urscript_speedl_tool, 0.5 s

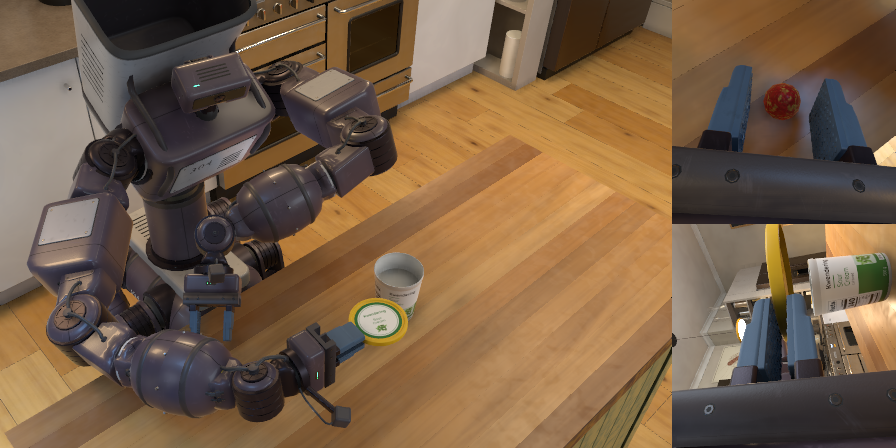R 44 879 737, 80 0 60, 0 100 0, 9. L -196 970 816, 1 60 -80, -100 0 -2, 44. Camera 1959, 1 66 75, 100 -2 0

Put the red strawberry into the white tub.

speedl(in_tool([0.000, 0.000, 0.000, 0.00, 0.00, 0.00]), a=5) # right
rq_move(238) # right
speedl(in_tool([-0.015, 0.001, 0.037, 0.01, 0.01, 0.00]), a=5) # left
rq_move(152) # left
